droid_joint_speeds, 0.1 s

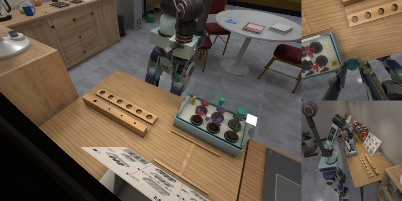R joints 9 29 59 125 -31 47 61, 301 243 219, -7 -1 -100, 14 -99 0, 32. Torso joints 443. Camera 812 505 644, -53 -43 -73, -65 76 3

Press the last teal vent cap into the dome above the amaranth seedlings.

[-0.79, 0.31, -0.25, -0.54, -0.09, 0.22, 0.41, 0.86, 0.000]
